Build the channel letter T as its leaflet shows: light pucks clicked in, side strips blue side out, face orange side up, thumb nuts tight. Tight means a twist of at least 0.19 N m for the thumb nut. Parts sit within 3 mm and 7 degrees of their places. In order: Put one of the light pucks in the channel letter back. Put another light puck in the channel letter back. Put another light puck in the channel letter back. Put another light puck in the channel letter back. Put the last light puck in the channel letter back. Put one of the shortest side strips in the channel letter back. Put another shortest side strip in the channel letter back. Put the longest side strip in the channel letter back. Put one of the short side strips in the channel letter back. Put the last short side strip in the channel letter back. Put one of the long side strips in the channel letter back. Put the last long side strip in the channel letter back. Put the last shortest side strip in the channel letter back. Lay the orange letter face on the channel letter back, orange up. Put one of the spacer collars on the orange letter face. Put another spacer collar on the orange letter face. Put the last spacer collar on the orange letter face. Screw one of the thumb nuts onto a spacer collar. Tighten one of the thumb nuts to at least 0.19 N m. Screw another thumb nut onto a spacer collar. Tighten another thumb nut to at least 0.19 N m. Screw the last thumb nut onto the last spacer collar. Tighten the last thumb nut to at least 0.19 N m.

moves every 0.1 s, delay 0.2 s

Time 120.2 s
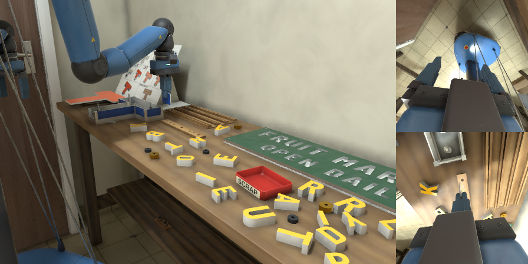C519 R466565547501600500581499559001e424529481 L332566552500600500595500468094e307520478

R434501508
R435501508
R435500508
R435500508
R437501508
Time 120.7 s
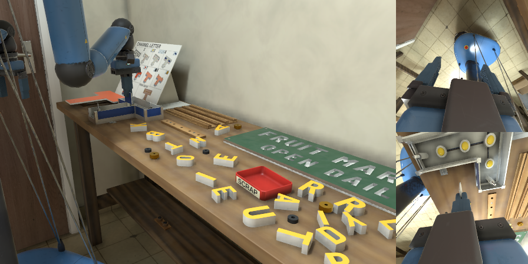C519 R431565551501600500581499559001e419530476 L332566552500600500595500468094e307520478

R447506506
R460511505
R477514503
R491513501
R498508500
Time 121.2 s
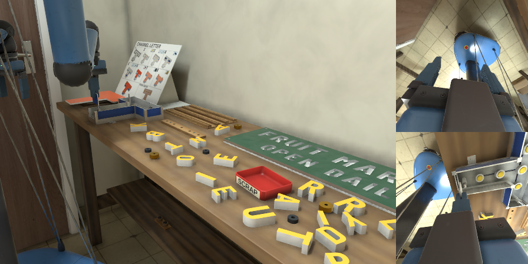C519 R403568554501600500581499559001e417530479 L332566552500600500595500468094e307520478

hold
hold
hold
R499501500
R499503500
R500507500
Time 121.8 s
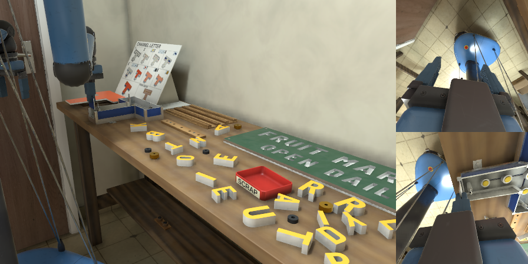C519 R402571555500600500581500559001e418530478 L332566552500600500595500468094e307520478

R500512499
R500517500
R500519500
R500517500
R500512500
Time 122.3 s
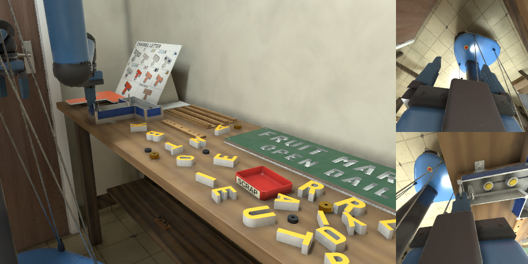C519 R402579555500600500581500559001e418530477 L332566552500600500595500468094e307520478

R500509500
R500507500
R500504500
hold
hold
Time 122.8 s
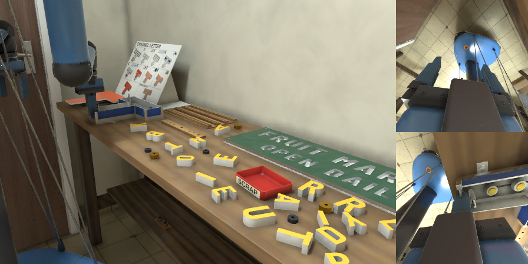C519 R402583555500600500581500559001e418530476 L332566552500600500595500468094e307520478

R500500500
hold
hold
hold
R500500500500500500510
R500500500500500500508
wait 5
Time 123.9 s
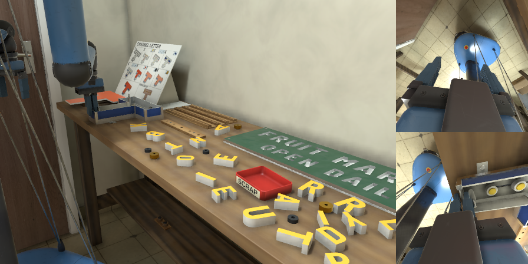C519 R402583555500600500581500559009e418530476 L332566552500600500595500468094e307520478

hold
R500493500 L506500509500502500500
R501484499 L513500520500504500500
R504474499 L522501533500507500500
R511468498500500500505 L530501544500510500500
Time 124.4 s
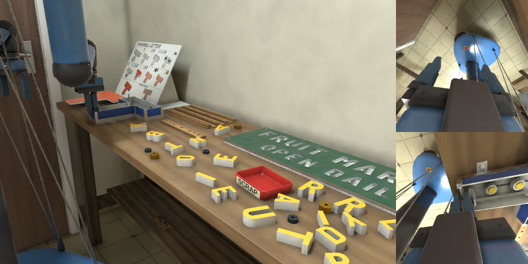C519 R402579554500600500581500559009e418530477 L335566556500600500594500465094e308523483

R527474494 L534500549500511500500
R543486488499500500511 L534500550500511500500
R554494484 L535500550500511500500
R560498483500500500506 L535500549500511499500
R562500483 L534500549500511499500
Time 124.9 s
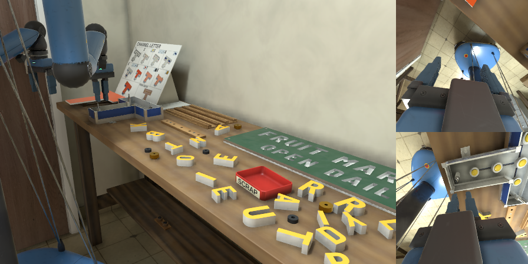C519 R422568549500600500581500559025e419530473 L355566585499600499584500445094e319530514

R562501483500500499505 L534500550501512500500
R562501482 L534500551501512500500
R561501480 L534501550500511499500
R559500474 L534501550500511499500
R556500468 L533501549501511500500
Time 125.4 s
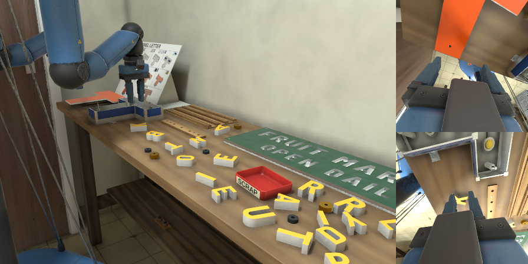C519 R456568539499600501581500559030e418530471 L373567613500600499570499428094e334525542

R552500462 L529505542501510500500
R547501456 L523511532501508499500
R543500451 L513514519
R539500448 L504514508501501500500
R535501446 L500509501
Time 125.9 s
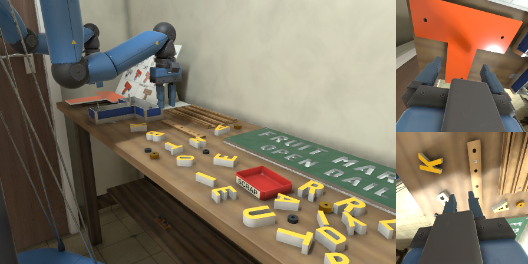C519 R480568519499600501581500559030e418530472 L385571630500600499559499419094e346514561

R534503445
R533505444
R532507445
R530510450
R525513458
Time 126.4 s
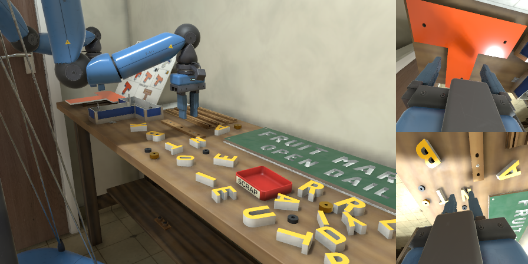C519 R498570490500600501581500559030e422530473 L385573631500600500559500419094e346514561

R516514472
R508513486
R503508495
hold
hold
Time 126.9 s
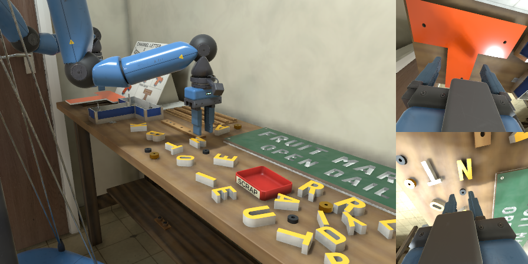C519 R506577477500600500581500559030e427530473 L385573631500600500559500419094e346514561

L500500500
L500501500
L500506500
L500512500
L500517500
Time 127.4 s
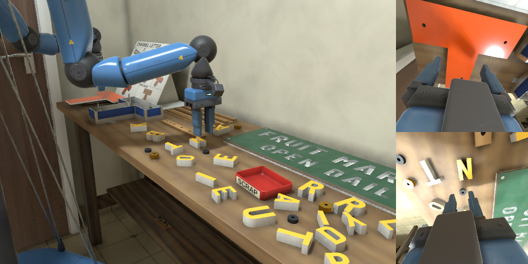C519 R506577477500600500581500559030e427530473 L385574631500600500559500419094e346514561

L500519500
R500500500 L500518500
L500515500
L500511500
L500508500
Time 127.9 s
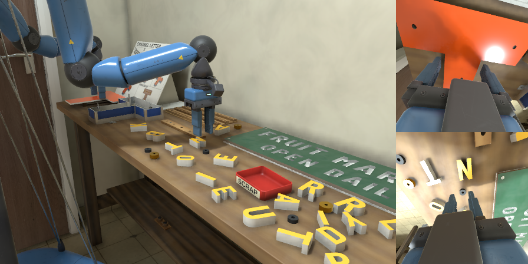C519 R506577477500600500581500559030e427530473 L385584631499600500559500419094e346513562

hold
hold
L500500500500500499460
L499500499500500500460
L499499500500500500460
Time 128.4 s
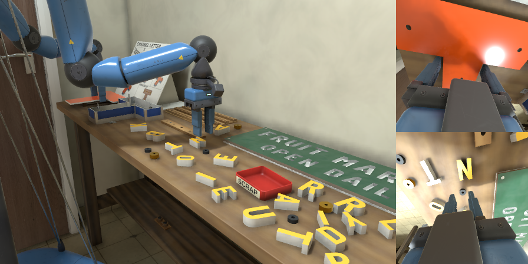C519 R506577477500600500581500559030e427530473 L385586631500600500559500419094e346513562

hold
L500500500
L500500500500500500460
L500500500500500500490
L500500500500500500490
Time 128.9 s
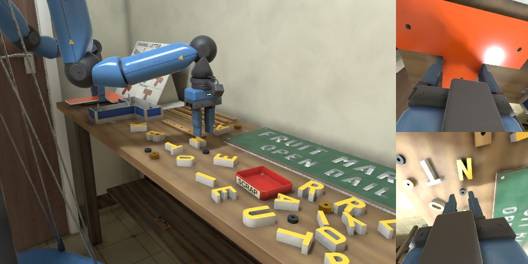C519 R506577477500600500581500559030e427530473 L385586631500600500559500419082e346513562

L500500500500500500490
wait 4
L500496499
L500491499
L501480500
L501471500
L503467496
L507469490
L515479479
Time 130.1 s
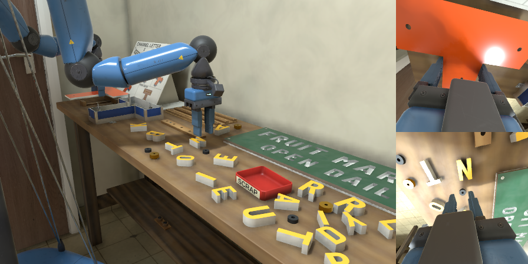C519 R506577477500600500581500559030e427530473 L386577630500600500559500419082e346514561

L523491470
L527498465
L528499464
L528499463
L528499463
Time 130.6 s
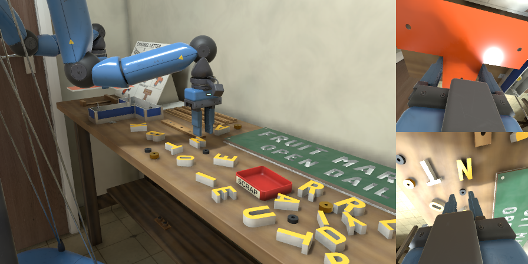C519 R506577477500600500581500559030e427530473 L396570616500600500559500419082e349518552

L528500462
L528500463
L528500463
L528499463
L528499463
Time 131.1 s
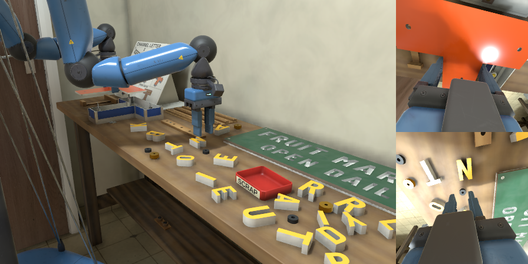C519 R506577477500600500581500559030e427530473 L414570594500600500559500419082e353520543

L527500463
L524502468
L520504474
L512506485
L504506494
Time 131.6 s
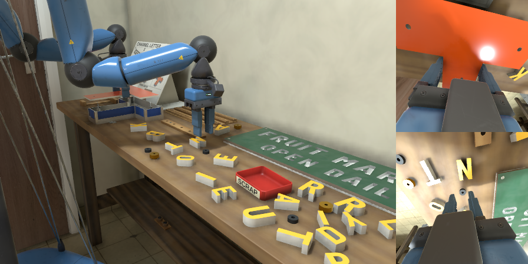C519 R506577477500600500581500559030e427530473 L428571576500600500559500419082e358519537

hold
L500500500
hold
hold
L500500500
